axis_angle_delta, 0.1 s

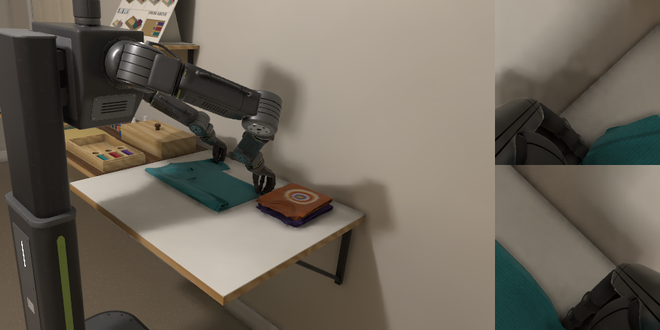R 561 -181 794, 0 0 -100, 100 -1 0, 3, tips 12 29 105, 18 43 106, 3 45 106, -11 46 102, -23 50 92. L 638 123 793, 0 0 -100, -100 1 0, 7, tips 13 -30 104, 18 -50 105, 3 -49 105, -11 -44 103, -24 -47 92. Base. Camera -455 -1033 1385, 69 63 -35, 69 -72 7

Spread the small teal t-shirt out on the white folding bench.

right position: 0.0 -0.1 -0.2; rotation: -0.34 0.92 0.20 0.1; gripper: 0.0; thumb: 0.0 0.5 -0.1; index: 0.0 -0.4 -0.1; middle: 0.0 -0.6 -0.1; ring: 0.0 -0.5 0.0; little: 0.0 -0.6 -0.1
left position: 0.0 0.0 -0.3; rotation: 0.24 0.97 0.01 0.2; gripper: 0.0; thumb: 0.0 -0.4 0.0; index: 0.0 0.4 0.0; middle: 0.0 0.4 0.0; ring: 0.0 0.5 -0.1; little: 0.0 0.5 0.0
base: 0.0 0.0 0.0
